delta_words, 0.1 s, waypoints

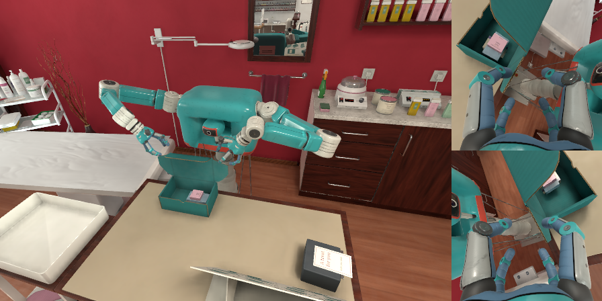R -325 589 912, 63 78 -3, -78 63 1, 66, tips 0 -40 123, 40 0 123, 0 40 123, -39 0 123. L -27 592 838, -57 78 25, -69 -62 37, 66, tips 0 40 123, 39 0 123, 0 -39 123, -40 0 123. Base. Camera 817, -2 56 83, 100 4 0

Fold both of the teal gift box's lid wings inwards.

R right 18 down 12 away 3 tipnear 4 tipleft 1 close 1t500500500i500500500m500500500r500500500 L left 13 down 13 away 7 tipnear 3 cw 1 tipleft 1 open 1t500499500i500500500m500500500r499500500 B500500500
